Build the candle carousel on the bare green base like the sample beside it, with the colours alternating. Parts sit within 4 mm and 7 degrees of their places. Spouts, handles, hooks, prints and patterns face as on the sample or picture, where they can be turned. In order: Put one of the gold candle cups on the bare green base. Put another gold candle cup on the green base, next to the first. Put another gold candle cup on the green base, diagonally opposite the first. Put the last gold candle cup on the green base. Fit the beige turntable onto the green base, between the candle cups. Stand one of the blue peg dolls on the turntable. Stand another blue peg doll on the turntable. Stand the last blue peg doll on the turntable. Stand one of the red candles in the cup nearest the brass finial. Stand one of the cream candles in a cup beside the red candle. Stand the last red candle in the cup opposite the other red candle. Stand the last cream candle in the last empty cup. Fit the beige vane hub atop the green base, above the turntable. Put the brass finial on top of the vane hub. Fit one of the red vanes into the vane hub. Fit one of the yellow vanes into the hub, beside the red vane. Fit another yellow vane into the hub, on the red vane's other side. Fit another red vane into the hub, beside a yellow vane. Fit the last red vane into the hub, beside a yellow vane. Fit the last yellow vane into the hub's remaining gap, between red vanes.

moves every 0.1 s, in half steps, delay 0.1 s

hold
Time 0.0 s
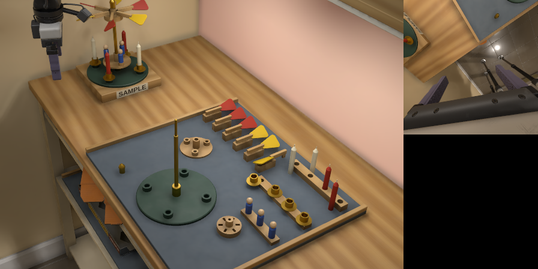C537 R410679557499600500520501402110e324638540

Re498510504
Re503524512
Re505528514
hold
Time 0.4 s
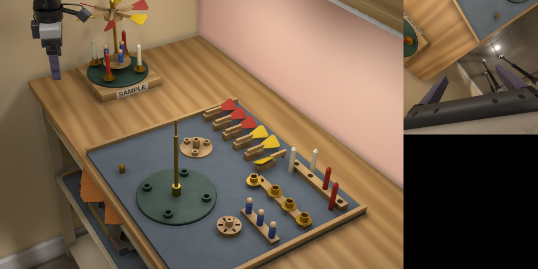C537 R410679557499600500520501402110e324641541

hold
hold
B506500507
B517500520
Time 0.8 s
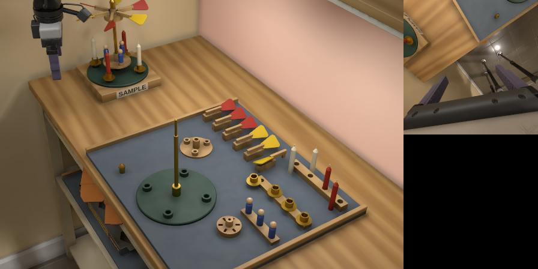C537 R410679557499600500520501402110e325643542

B532499536
B544500550
B552500560
B555501564
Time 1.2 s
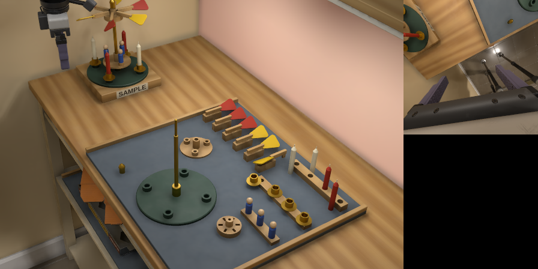C537 R411679572499600501532501405110e328643546

B555501563
B550501558
B541500549
B530500535
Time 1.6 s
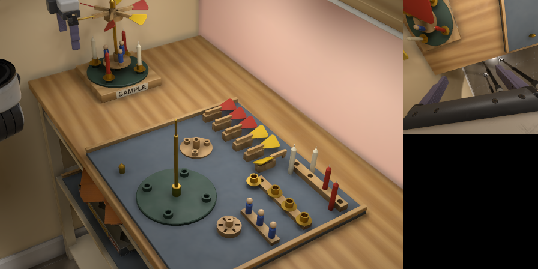C537 R410680596499600500549500413110e333643555

B516500519
hold
hold
hold
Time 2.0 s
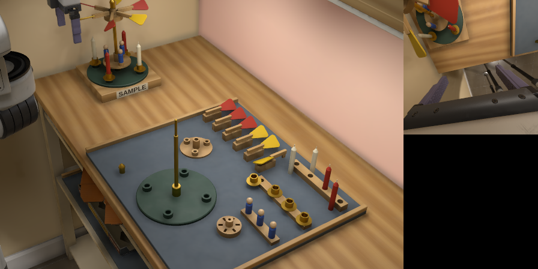C537 R408679602499600500553500415110e334643558

hold
hold
hold
hold
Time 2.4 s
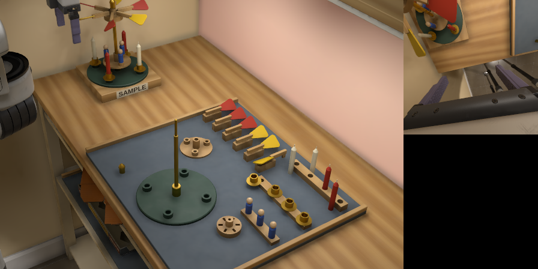C537 R408679602499600500553501415110e334643558

R517506488500500500497
R538512474500500500492
R561518460500502500500
R578524449500502500486e535488527
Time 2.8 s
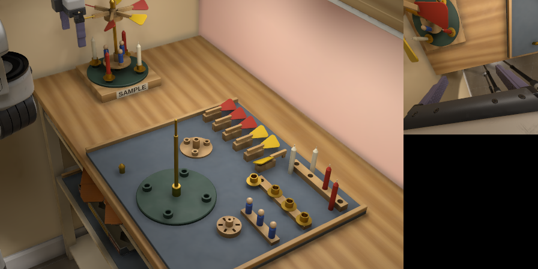C537 R414681598499600500553501415107e335643559

R585526444e543484530
R585526442500502500494e549486534
R585526442e556488537
R585526442498502498495e562488537
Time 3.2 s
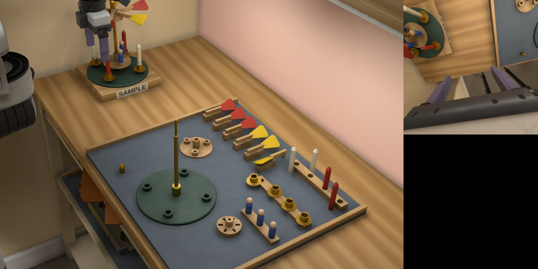C537 R432687586499600501552501414090e345640566

R585526442e568494538
R585526444500502500494e577520549
R585526444e583522549
R585526444500502498494e588506536
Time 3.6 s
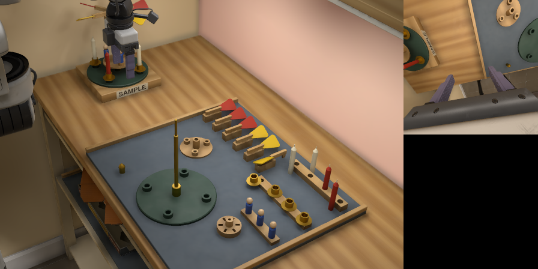C537 R451693574499600500550501414079e360640575

R585524442
R585524442500502498495
R585526444e603528527
R585528444500502500494e606534523
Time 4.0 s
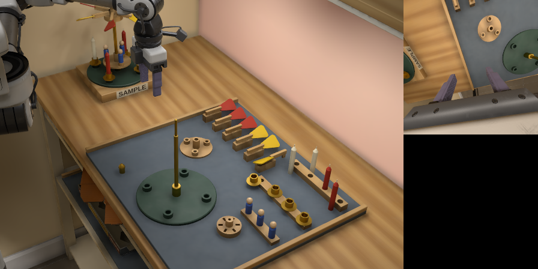C537 R472699560500600500549501413068e386642584

R585528444e605518511
R585526442500502500495e604504499
R583524442e602504491
R585524442500502498494e599508485
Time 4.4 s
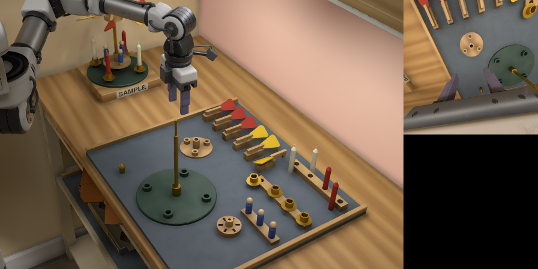C537 R489704549499600500548501412057e404645585

R585526444e601512479
R585526444500502498494e596514475
R585526442e595512467
R585526442500502498495
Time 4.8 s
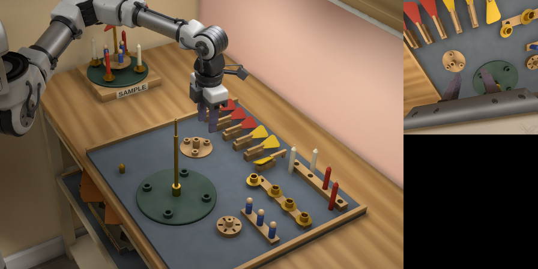C537 R508710537500600500547500412045e427647580

R583526444
R583526444500502500494
R583526444e584522446
R578526447500502498500e573516445
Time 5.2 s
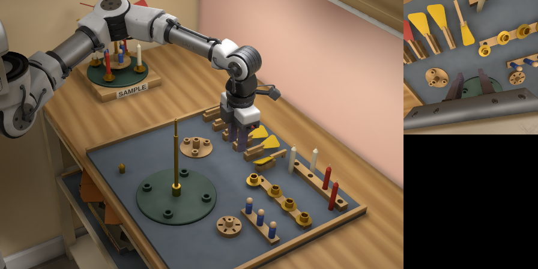C537 R526716525499600500546501411034e447652571

R555530463
R529534483
R510524495
R502512500
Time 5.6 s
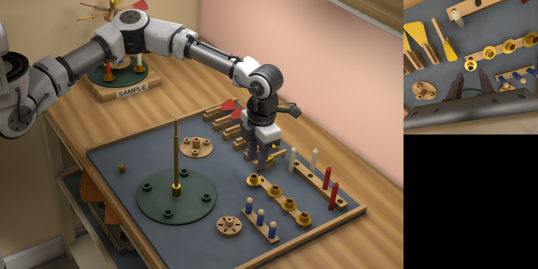C537 R536722518500600500545500411034e459656562

hold
hold
R500500502
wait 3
R498518500502502496500
